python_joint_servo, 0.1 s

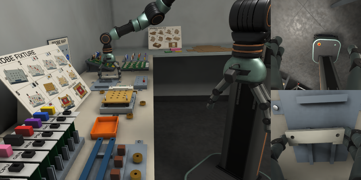R joints 13 47 43 50 -71 7, 376 -660 27, 0 0 -100, 74 -67 0, 109, tips 0 -65 145, 12 61 147, -12 61 146. L joints 13 -9 93 -10 -106 89, 484 182 114, 0 0 -100, 0 -100 0, 126, tips 0 75 145, 12 -74 147, -12 -74 147. Torso joints 880. Base. Camera 941 367 348, -56 -75 -35, -79 61 -5
right.servo_j([0.229, 0.828, 0.744, 0.865, -1.231, 0.123])
right.gripper.move(0.109)
right.move_thumb(0.000, -0.065, 0.145)
right.move_index(0.012, 0.061, 0.147)
right.move_middle(-0.012, 0.061, 0.146)
left.servo_j([0.230, -0.164, 1.627, -0.166, -1.857, 1.561])
left.gripper.move(0.126)
left.move_thumb(0.000, 0.075, 0.145)
left.move_index(0.012, -0.074, 0.147)
left.move_middle(-0.012, -0.074, 0.147)
torso.move(0.880)
base.move(0.000, 0.000, 0.000)

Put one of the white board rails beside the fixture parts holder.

right.servo_j([0.225, 0.827, 0.746, 0.866, -1.231, 0.128])
right.gripper.move(0.113)
right.move_thumb(0.000, -0.068, 0.145)
right.move_index(0.012, 0.064, 0.147)
right.move_middle(-0.012, 0.064, 0.146)
left.servo_j([0.230, -0.165, 1.628, -0.166, -1.858, 1.561])
